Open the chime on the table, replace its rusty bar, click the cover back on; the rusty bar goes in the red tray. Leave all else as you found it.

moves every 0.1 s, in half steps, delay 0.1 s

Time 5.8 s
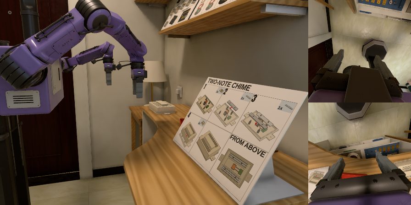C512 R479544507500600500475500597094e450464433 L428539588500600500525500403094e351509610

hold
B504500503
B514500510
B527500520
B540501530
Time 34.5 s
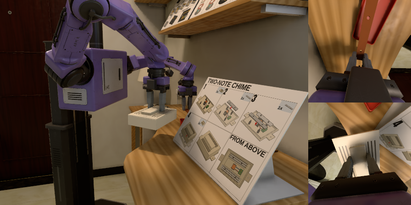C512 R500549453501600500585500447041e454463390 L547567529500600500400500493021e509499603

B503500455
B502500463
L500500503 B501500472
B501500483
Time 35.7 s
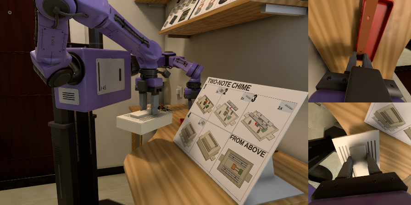C512 R495549443501600500577500437041e441463387 L548570514500600500400500505021e522499592

L468566510
L480562507
L491546504
L497526502
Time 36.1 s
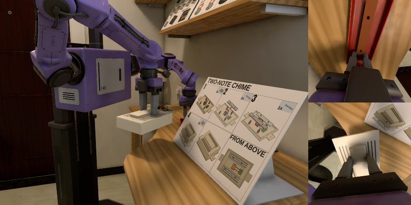C512 R495549444501600500578500437041e441463387 L544580515500600500400500505021e522502593

L498512501500500500511
hold
hold
hold
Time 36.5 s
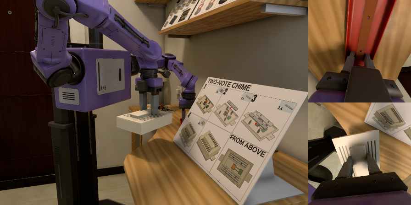C512 R495549444501600500578500437041e441463387 L544581515500600500400500505032e522503593

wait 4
L500476500
L503450498
L523428484496496498500
L547424469493490497504
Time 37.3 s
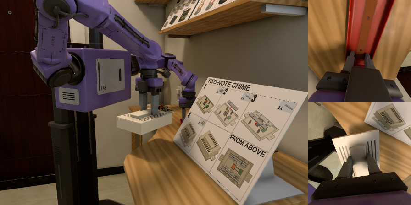C512 R495549444501600500578500437041e441463387 L544577515500600500400500504032e521501593

L579444449487484495500e522482469
L605468433483478493507e534484451
L618488421481476491500e542490435
L623496415480474490503e545496426
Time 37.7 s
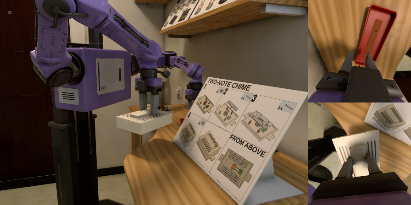C512 R495549444501600500578500437041e441462387 L557568507503600493400503495039e526498586

L619498408480474490500
L609498405480476490500
L596500404484482492500
L585502405488486494500
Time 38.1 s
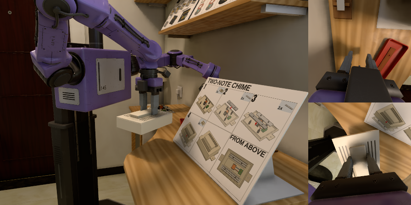C512 R495549444501600500578500437041e441462387 L576567492509598484402506481042e533497572

L575504405491490494500e529512403
L566506404494492495500e524518399
L560506401494494495500
L555506402494494495500
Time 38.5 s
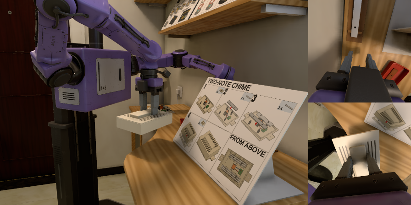C512 R495549444501600500578500437041e441463387 L588568477513597480404507475042e538499556

L550506408
L540506422495496496500
L527504449
hold
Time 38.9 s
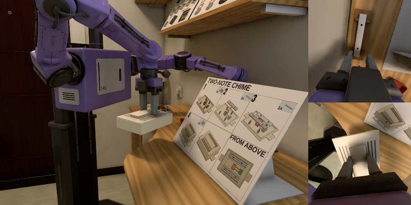C512 R495549443501600500578500437041e441463387 L596569463514597478404508472042e539502540

L506502491
hold
hold
hold
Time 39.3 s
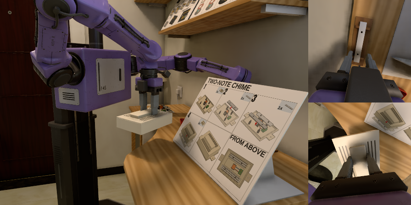C512 R495549444501600500578500437041e441463387 L597569461515596477404508472042e538502539

L506508498508498501494
L510516497515498504493
L512532496515498504500
L508544494512500504500
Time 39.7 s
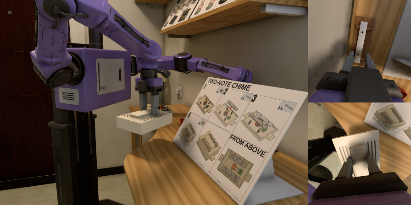C512 R495549444501600500578500437041e441463387 L598571460514597482405509471035e538504533

L505548497
L503540498
L503524500
L501512502
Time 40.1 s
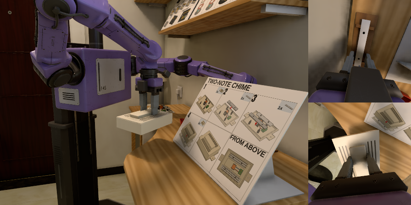C512 R495549444501600500578500437041e441463387 L599578460513598486404508472035e537508528

hold
hold
hold
L500498500500500500465
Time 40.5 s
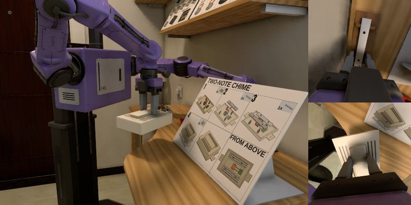C512 R495549444501600500578500437041e441463387 L600579460513598486404509472035e537508528

hold
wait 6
L499498498
hold
hold
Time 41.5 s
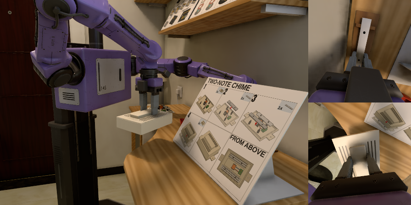C512 R495549444501600500578500437041e441463387 L600579460513598486404509472022e537508528

L497486500
L496472501e502490513
L489452508
L479442522
L461446552500504500500
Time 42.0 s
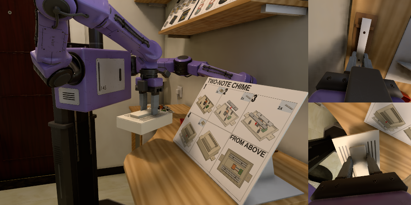C512 R495549443501600500578500437041e441462387 L599574460513598486404509472022e538505532

L444460584500510500500
L433476609500514500500e501466649
L425490619500516503500e489480653
L415498615500518503500e476490649
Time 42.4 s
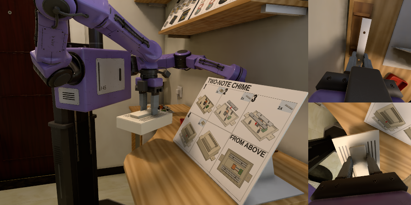C512 R495549443501600500578500437041e441463387 L590568473514598485403510477022e538498554

L403500606500520503500e469496635
L388500587501526502500e462500623
L376500571501532502500e459504608
L367500551501536502500e461506587
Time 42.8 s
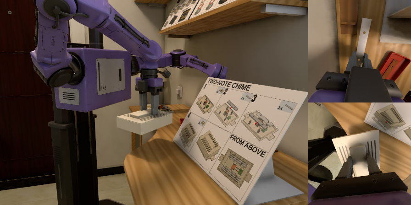C512 R495549444500600500578500437041e441463387 L575567490512598483401510488022e532497575

L365500537501536502500e464508570
L380500524501532502500
L404500517501526502500
L438500510
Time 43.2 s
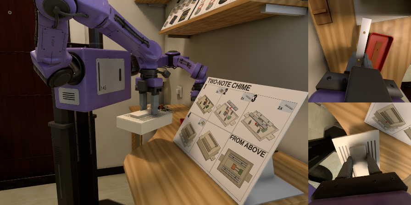C512 R495549444501600500578500437041e441463387 L554567495509598482401510507022e527498586

hold
L490502503501504502500
hold
hold
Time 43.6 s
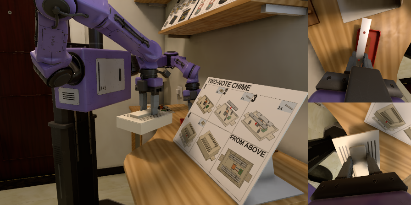C512 R495549444501600500578500437041e441463387 L548568496507598482401509513022e526499587

hold
B500500502
B500500508
B499500518
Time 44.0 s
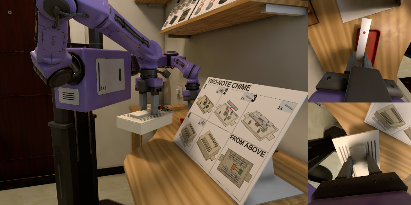C512 R496549444501600500578500438041e442463387 L548568498507598482401509512022e525499587

B498500529
R500498503 L500498503 B498500539
L498498504 B498500548
B497500556
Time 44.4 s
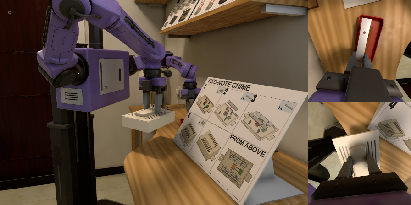C512 R500549452501600500584500446041e453463390 L547568511509598483400509502022e515499598

R501500502 L498500501498498501500 B496500564
L498498501 B496500570
B496500575
B496500579
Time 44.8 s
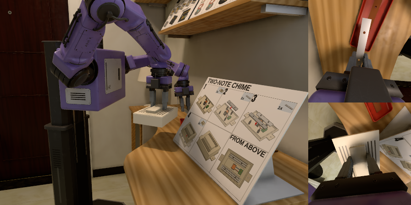C512 R506549469500600500593500463041e472463398 L541568535512598485402509482022e492499615

B496500583
B496500585
R498498501 L498498501 B496500585
B496500584
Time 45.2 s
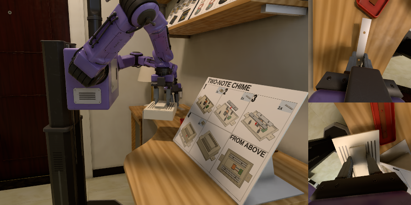C512 R509549490500600500599500487041e494463413 L527568563515598488409509459022e460499628

B496500583
B495500580
B496500575
R499498498 B496500569
